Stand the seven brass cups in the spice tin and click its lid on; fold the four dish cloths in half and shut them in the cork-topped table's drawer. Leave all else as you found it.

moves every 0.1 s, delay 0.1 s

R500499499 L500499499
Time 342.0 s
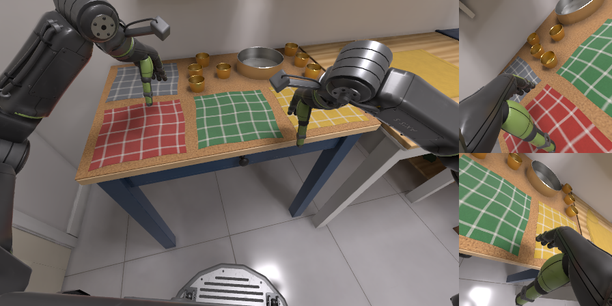C551 R542586342500600500504500600096t515488623i521606624m504606625r487607622l472604602e608567293 L450575364500600499496499400096t515512623i521394624m504394625r487393622l472396602e397565300 E503551

E490496
E466486
E433471
E400457
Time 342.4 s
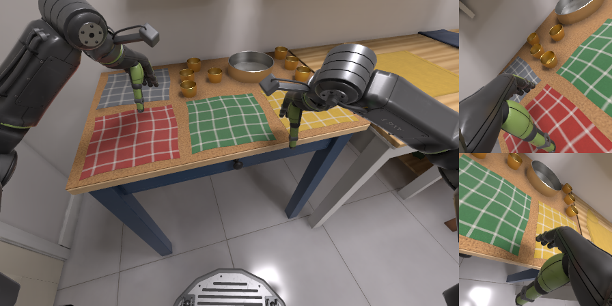C549 R534587344500600500497500600096t515488623i521606624m504606625r487607622l472604602e603567300 L440576360500600499503499400096t515512623i521394624m504394625r487393622l472396602e393566292 E499549

E377448
E370445
E380449
E406460
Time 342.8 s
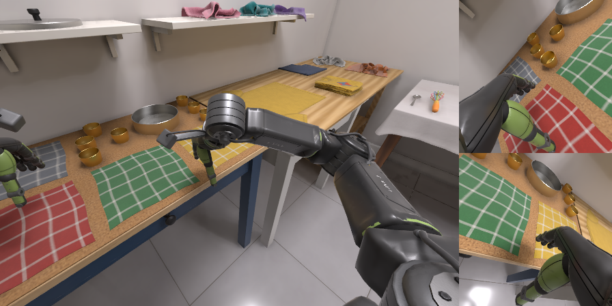C535 R469591342500600500444500583096t515488623i521606624m504606625r487607622l472604602e551572342 L381580306501600499556499417096t515512623i521394624m504394625r487393622l472396602e377571223 E467535

E442475
hold
hold
hold
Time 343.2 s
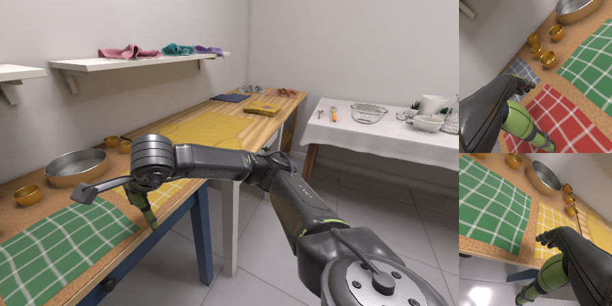C530 R448593333500600500429500570096t515488623i521606624m504606625r487607622l472604602e528574349 L369582281501600499571499430096t515512623i521394624m504394625r487393622l472396602e381572198 E455530

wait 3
E502500
E516497
E544492
E579486
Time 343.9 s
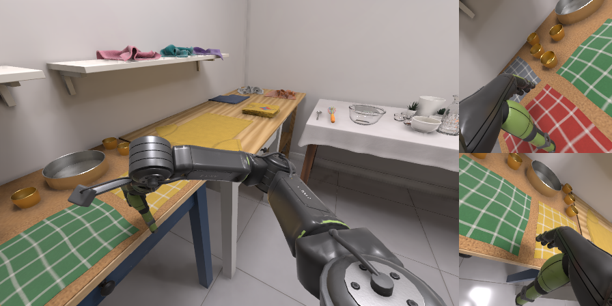C530 R449593334500600500430500571096t515488623i521606624m504606625r487607622l472604602e529574349 L369582282501600499570499429096t515512623i521394624m504394625r487393622l472396602e381572199 E456530

E611481
E632477
E640476
E633477
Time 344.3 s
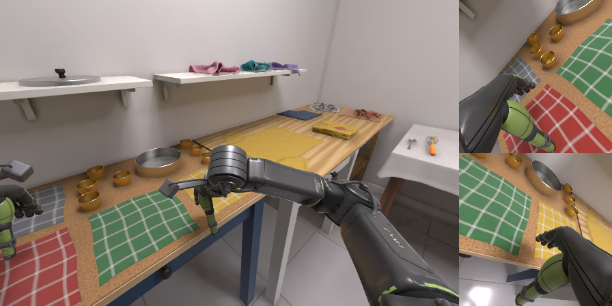C525 R503595346500600500470500596096t515488623i521606624m504606625r487607622l472604602e581575322 L408584337500600499530499404096t515512623i521394624m504394625r487393622l472396602e381574258 E483525

E612480
E579486
hold
hold
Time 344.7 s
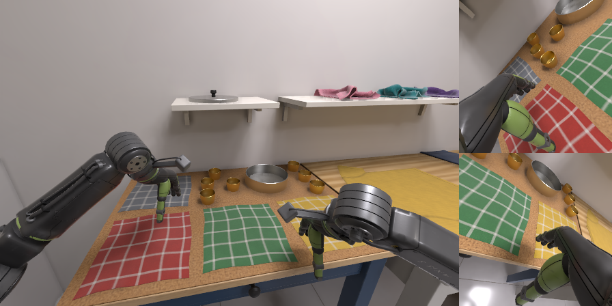C521 R552597335500600500513500599096t515488623i521606624m504606625r487607622l472604602e613577280 L462585366500600499487499401096t515512623i521394624m504394625r487393622l472396602e404576306 E508521

hold
hold
hold
hold
hold
